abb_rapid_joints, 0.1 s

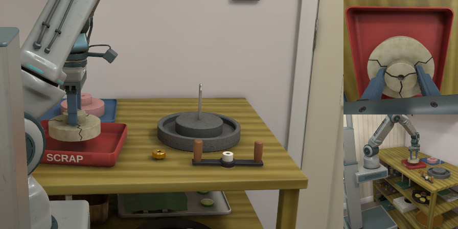R joints 59 33 61 117 -37 52 -64, 485 -87 87, 0 0 -100, -100 8 0, 52. Torso joints 492. Base. Camera -789 -176 519, 94 -10 -32, -10 -99 2
MoveAbsJ [59.2,32.9,60.7,116.5,-37.1,52.3,-63.8], vmax, fine, tool0;
g_MoveTo 51.6;
Set_torso [492.0];
Set_base [0.0,0.0,0.0];

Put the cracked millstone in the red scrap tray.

MoveAbsJ [59.3,33.8,60.9,116.9,-38.5,52.0,-62.7], vmax, fine, tool0;
g_MoveTo 41.6;
Set_torso [493.2];
